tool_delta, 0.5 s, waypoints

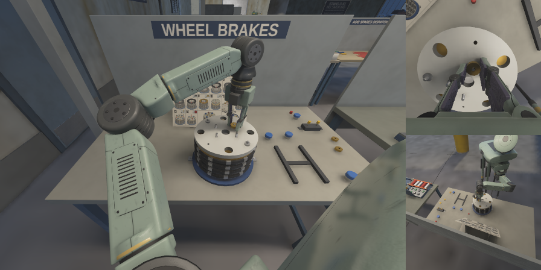R 123 326 460, 1 100 1, 81 0 -58, 27. Base. Head -34 40. Camera 507, 0 64 77, 100 0 0

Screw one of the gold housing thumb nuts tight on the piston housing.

R498498500500498629494 B500500500 E500500
